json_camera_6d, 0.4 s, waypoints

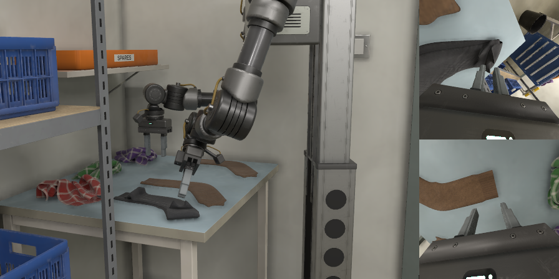R -190 46 1716, 1 98 18, -93 -6 37, 50. L -75 148 1364, -22 90 -38, 18 -35 -92, 18. Base. Camera 1236, -1 -98 -18
{"right": {"position": [-0.190, 0.046, 1.716], "rotation": [-0.377, 0.175, -0.909, -0.926, -0.056, 0.373], "gripper": 0.050}, "left": {"position": [-0.075, 0.148, 1.364], "rotation": [0.958, 0.273, 0.089, 0.184, -0.346, -0.920], "gripper": 0.018}, "base": [0.000, 0.000, 0.000]}

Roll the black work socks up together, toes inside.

{"right": {"position": [-0.190, 0.046, 1.716], "rotation": [-0.377, 0.175, -0.909, -0.926, -0.057, 0.373], "gripper": 0.050}, "left": {"position": [-0.071, 0.145, 1.344], "rotation": [0.939, 0.292, 0.183, 0.213, -0.074, -0.974], "gripper": 0.018}, "base": [0.000, 0.000, 0.001]}
